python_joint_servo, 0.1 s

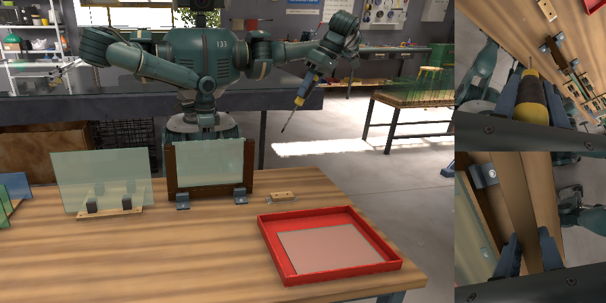R joints 102 16 -111 123 -90 69 16, 294 -21 897, 0 0 -100, -100 1 0, 24. L joints 119 75 -101 112 125 -92 -101, 362 275 1082, -9 -39 -91, 62 -74 25, 29. Torso joints 382. Base. Camera 1179 -112 1279, -90 17 -41, 18 98 1
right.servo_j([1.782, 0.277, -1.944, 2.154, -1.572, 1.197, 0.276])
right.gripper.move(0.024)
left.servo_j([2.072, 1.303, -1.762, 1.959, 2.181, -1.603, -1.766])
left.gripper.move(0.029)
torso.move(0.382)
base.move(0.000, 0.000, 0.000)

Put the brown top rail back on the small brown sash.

right.servo_j([1.879, 0.322, -1.823, 2.144, -1.400, 1.290, 0.198])
right.gripper.move(0.000)
left.servo_j([2.073, 1.303, -1.762, 1.958, 2.181, -1.604, -1.766])
left.gripper.move(0.001)
